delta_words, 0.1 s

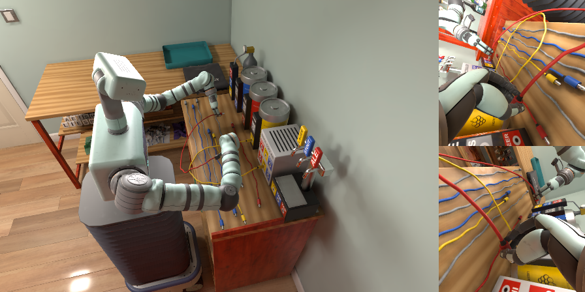R 54 987 905, 32 94 9, -28 1 96, 9, tips 12 28 104, 19 51 106, 4 49 106. L -15 983 1193, 34 94 5, -18 1 98, 10, tips 13 -27 104, 20 -49 105, 6 -50 105. Base. Camera 1114, -1 72 69, 100 1 0

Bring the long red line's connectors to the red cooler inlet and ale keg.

R right 35 down 43 away 8 tipaway 0 close 9t503524490i498485494m500490496 L right 35 down 43 away 8 ccw 1 close 10t502476490i498511496m499512494 B500500500
